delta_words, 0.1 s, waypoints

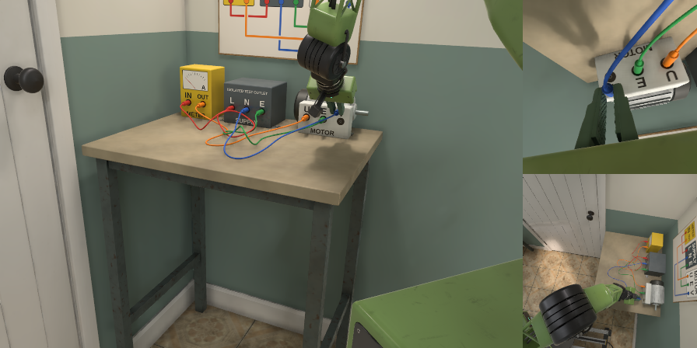R 213 251 1149, 30 67 68, -91 0 40, 12. Base. Camera 336, 1 35 94, 100 -3 0

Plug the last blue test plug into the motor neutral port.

R down 10 cw 1 close 12 B500500499
